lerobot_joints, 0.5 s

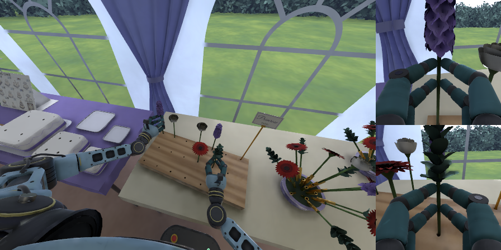R joints -6 20 -55 103 92 51 10, 445 -37 129, 99 10 -3, 10 -99 -3, 2, tips 19 -9 131, 19 9 131, -19 10 131, -19 -9 131. L joints 28 61 -65 95 108 36 46, 603 303 180, 99 -14 -3, -14 -99 -3, 3, tips 19 10 131, 19 -9 131, -19 -9 131, -19 10 131. Torso joints 740. Base. Camera 130 21 681, 67 17 -72, 24 -97 0
{"right_j1.pos": -6.0, "right_j2.pos": 19.9, "right_j3.pos": -55.3, "right_j4.pos": 102.5, "right_j5.pos": 92.2, "right_j6.pos": 50.7, "right_j7.pos": 10.1, "right_grip.pos": 2, "right_thumb_x.pos": 18.8, "right_thumb_y.pos": -9.0, "right_thumb_z.pos": 130.7, "right_index_x.pos": 18.6, "right_index_y.pos": 9.4, "right_index_z.pos": 130.9, "right_middle_x.pos": -18.6, "right_middle_y.pos": 9.8, "right_middle_z.pos": 130.5, "right_ring_x.pos": -18.6, "right_ring_y.pos": -8.8, "right_ring_z.pos": 131.1, "left_j1.pos": 28.3, "left_j2.pos": 61.4, "left_j3.pos": -64.7, "left_j4.pos": 95.2, "left_j5.pos": 108.2, "left_j6.pos": 36.5, "left_j7.pos": 45.7, "left_grip.pos": 3, "left_thumb_x.pos": 18.9, "left_thumb_y.pos": 10.2, "left_thumb_z.pos": 130.6, "left_index_x.pos": 18.6, "left_index_y.pos": -8.8, "left_index_z.pos": 130.9, "left_middle_x.pos": -18.6, "left_middle_y.pos": -8.9, "left_middle_z.pos": 130.7, "left_ring_x.pos": -18.6, "left_ring_y.pos": 9.7, "left_ring_z.pos": 131.1, "t1.pos": 740.2, "forward.pos": 0.0, "left.pos": 0.0, "turn_left.pos": 0.0}

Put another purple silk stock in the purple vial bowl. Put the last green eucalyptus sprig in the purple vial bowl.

{"right_j1.pos": -11.2, "right_j2.pos": 31.2, "right_j3.pos": -56.8, "right_j4.pos": 113.6, "right_j5.pos": 86.1, "right_j6.pos": 50.5, "right_j7.pos": 11.0, "right_grip.pos": 0, "right_thumb_x.pos": 18.8, "right_thumb_y.pos": -6.1, "right_thumb_z.pos": 129.6, "right_index_x.pos": 18.6, "right_index_y.pos": 4.3, "right_index_z.pos": 128.8, "right_middle_x.pos": -18.6, "right_middle_y.pos": 6.5, "right_middle_z.pos": 129.3, "right_ring_x.pos": -18.6, "right_ring_y.pos": -3.2, "right_ring_z.pos": 128.7, "left_j1.pos": 22.0, "left_j2.pos": 68.0, "left_j3.pos": -64.9, "left_j4.pos": 108.1, "left_j5.pos": 104.9, "left_j6.pos": 45.8, "left_j7.pos": 44.4, "left_grip.pos": 0, "left_thumb_x.pos": 18.9, "left_thumb_y.pos": 8.1, "left_thumb_z.pos": 129.1, "left_index_x.pos": 18.6, "left_index_y.pos": -4.8, "left_index_z.pos": 129.6, "left_middle_x.pos": -18.6, "left_middle_y.pos": -4.3, "left_middle_z.pos": 128.8, "left_ring_x.pos": -18.6, "left_ring_y.pos": 4.1, "left_ring_z.pos": 128.8, "t1.pos": 740.1, "forward.pos": -0.1, "left.pos": -0.2, "turn_left.pos": 0.0}
